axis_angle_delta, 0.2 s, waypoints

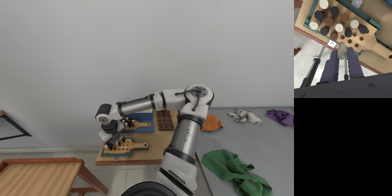R 539 186 126, 1 -1 -100, 75 -66 1, 17. Base. Camera 256 4 648, 80 3 -60, 4 -100 0

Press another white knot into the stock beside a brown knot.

position: 0.0 -0.1 -3.2; rotation: -0.14 0.32 0.94 0.1; gripper: 0.0
